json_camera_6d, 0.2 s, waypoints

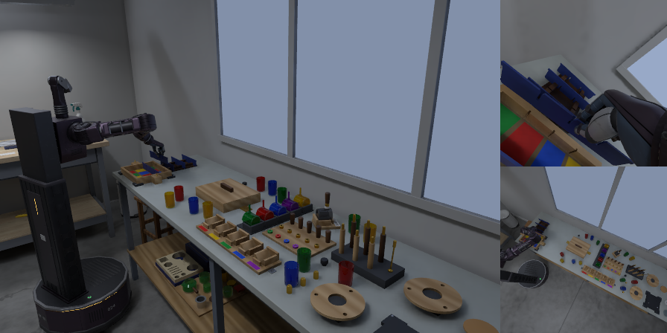R -562 -68 2244, 9 93 36, 80 -28 53, 0, tips 12 34 104, 20 43 106, 6 44 105, -9 34 50, -16 30 48. Base. Camera 732, -2 -95 -31
{"arm": {"position": [-0.562, -0.068, 2.244], "rotation": [-0.597, -0.238, 0.766, 0.798, -0.281, 0.534], "gripper": 0.000, "thumb": [0.012, 0.034, 0.104], "index": [0.020, 0.043, 0.106], "middle": [0.006, 0.044, 0.105], "ring": [-0.009, 0.034, 0.050], "little": [-0.016, 0.030, 0.048]}, "base": [0.000, 0.000, 0.000]}

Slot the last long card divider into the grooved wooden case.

{"arm": {"position": [-0.567, -0.071, 2.240], "rotation": [-0.597, -0.238, 0.766, 0.797, -0.287, 0.531], "gripper": 0.000, "thumb": [0.019, 0.071, 0.080], "index": [0.014, 0.022, 0.095], "middle": [0.003, 0.027, 0.093], "ring": [-0.008, 0.034, 0.050], "little": [-0.015, 0.030, 0.048]}, "base": [-0.042, 0.015, 0.000]}
